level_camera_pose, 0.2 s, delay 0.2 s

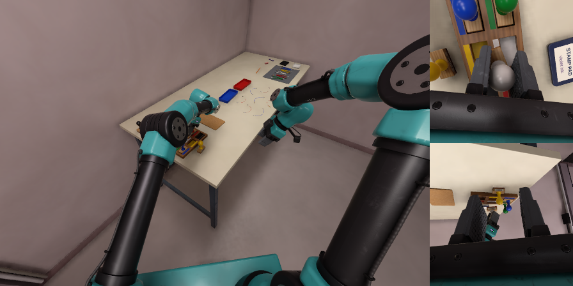R 215 522 534, -48 87 8, -15 0 -99, 43. L -154 610 687, -41 86 -30, -58 1 82, 26. Camera 703, 0 72 70, 100 0 0
R554630383452587508485500401043 L461652422459586470442501582026

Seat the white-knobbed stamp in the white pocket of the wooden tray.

L454658424454587480460501592012
